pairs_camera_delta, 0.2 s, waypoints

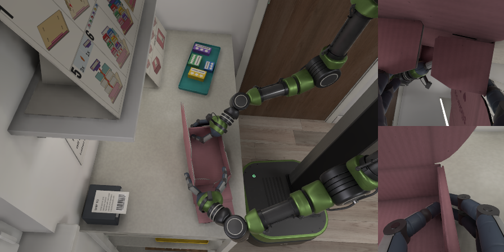R 19 36 1172, -86 32 41, -9 -86 50, 4, tips 0 -7 142, 12 14 146, -12 14 146. L 63 180 1030, -8 -68 73, -99 10 -1, 125, tips 0 71 145, 12 -73 145, -12 -69 147. Base. Camera 1823, 7 -55 -83

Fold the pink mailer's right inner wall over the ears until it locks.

R: position x=+2 y=+2 z=+4 rotation rx=+0.2 ry=+0.2 rz=-0.1 grip=-4 thumb thumb_x=+0 thumb_y=+10 thumb_z=-5 index index_x=+0 index_y=-14 index_z=-6 middle middle_x=+0 middle_y=-13 middle_z=-5 | L: position x=+0 y=+2 z=+3 rotation rx=-0.1 ry=-0.9 rz=+0.4 grip=-4 thumb thumb_x=+0 thumb_y=+0 thumb_z=+1 index index_x=+0 index_y=+4 index_z=+1 middle middle_x=+0 middle_y=+1 middle_z=+0 | base forward=+0 left=+0 turn_left=+0.0
